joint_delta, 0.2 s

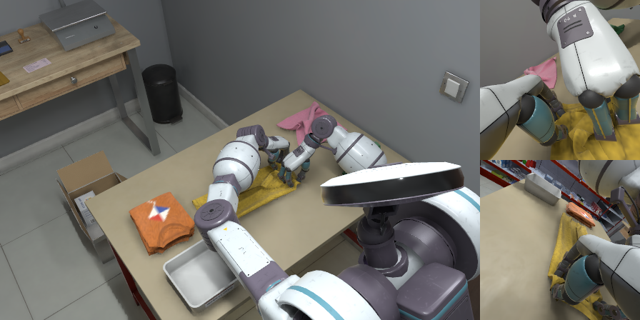R joints 48 37 -6 98 74 -91 -55, 674 -320 23, 2 4 -100, 31 95 4, 14, tips 22 38 154, 29 73 155, 6 73 154. L joints 99 -5 -84 52 94 -50 -37, 782 -340 24, 0 -5 -100, -10 99 -5, 16, tips 21 -38 153, 30 -74 155, 6 -74 155. Torso joints 438. Base. Camera -140 536 1307, 57 -42 -70, -63 -77 -5

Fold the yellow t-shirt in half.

R501498497499497500502490t500506500i500495500m500496500 L499502501501500499499492t500496500i500505500m500505500
